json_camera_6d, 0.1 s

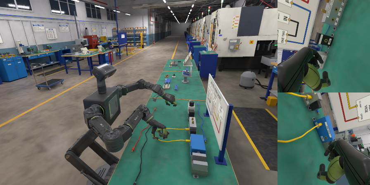R 140 300 1004, 8 99 -13, 99 -9 -6, 15, tips 17 26 106, 17 68 108, 6 44 74, -10 40 66, -21 40 59. L 302 121 1445, 35 67 65, -82 -12 56, 14, tips 17 -26 106, 17 -68 108, 6 -43 74, -10 -40 66, -21 -40 60. Base. Camera 743, -5 -93 -36
{"right": {"position": [0.140, 0.300, 1.004], "rotation": [0.073, 0.128, 0.989, 0.994, -0.088, -0.062], "gripper": 0.015, "thumb": [0.017, 0.026, 0.106], "index": [0.017, 0.068, 0.108], "middle": [0.006, 0.044, 0.074], "ring": [-0.010, 0.040, 0.066], "little": [-0.021, 0.040, 0.059]}, "left": {"position": [0.302, 0.121, 1.445], "rotation": [-0.454, 0.734, -0.505, -0.817, -0.117, 0.564], "gripper": 0.014, "thumb": [0.017, -0.026, 0.106], "index": [0.017, -0.068, 0.108], "middle": [0.006, -0.043, 0.074], "ring": [-0.010, -0.040, 0.066], "little": [-0.021, -0.040, 0.060]}, "base": [0.000, 0.000, 0.000]}

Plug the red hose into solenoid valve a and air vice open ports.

{"right": {"position": [0.127, 0.306, 0.999], "rotation": [0.192, 0.140, 0.971, 0.981, -0.007, -0.193], "gripper": 0.015, "thumb": [0.017, 0.025, 0.107], "index": [0.017, 0.068, 0.108], "middle": [0.006, 0.044, 0.073], "ring": [-0.010, 0.040, 0.066], "little": [-0.021, 0.040, 0.059]}, "left": {"position": [0.304, 0.112, 1.477], "rotation": [-0.357, 0.758, -0.546, -0.890, -0.099, 0.444], "gripper": 0.014, "thumb": [0.017, -0.026, 0.106], "index": [0.017, -0.068, 0.108], "middle": [0.006, -0.044, 0.074], "ring": [-0.010, -0.040, 0.066], "little": [-0.022, -0.040, 0.059]}, "base": [0.000, 0.000, 0.000]}
